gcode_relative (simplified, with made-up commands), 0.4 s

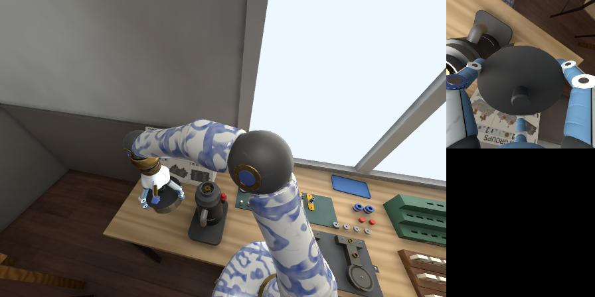R 267 455 296, 1 1 -100, -1 100 1, 121, tips 0 -69 147, 59 34 147, -60 35 147. Base. Camera 19 170 845, 68 16 -71, 23 -97 0

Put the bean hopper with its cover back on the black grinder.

G91 G1 X35.6 Y-49.1 Z67.9 A-0.2 B-0.1 C0.0 S106.2
